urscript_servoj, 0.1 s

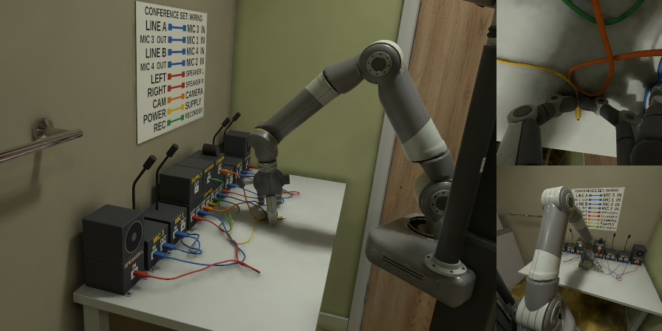R joints -39 26 -10 110 -17 62 50, 475 215 3, -8 -15 -99, 80 -60 3, 0, tips 0 -15 157, 30 122 159, 0 9 159, -30 119 162. Torso joints 563. Camera -430 1059 574, 74 -60 -30, -61 -79 7
servoj([-0.6801, 0.4569, -0.1791, 1.9177, -0.3045, 1.0752, 0.8812])
rq_move(255)
set_thumb([0.000, -0.015, 0.157])
set_index([0.030, 0.122, 0.159])
set_middle([0.000, 0.009, 0.159])
set_ring([-0.030, 0.119, 0.162])
set_torso([0.563])

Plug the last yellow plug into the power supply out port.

servoj([-0.6773, 0.4629, -0.1776, 1.9127, -0.3029, 1.0803, 0.8752])
set_thumb([0.000, -0.011, 0.156])
set_index([0.030, 0.115, 0.164])
set_middle([0.000, 0.001, 0.155])
set_ring([-0.030, 0.115, 0.165])
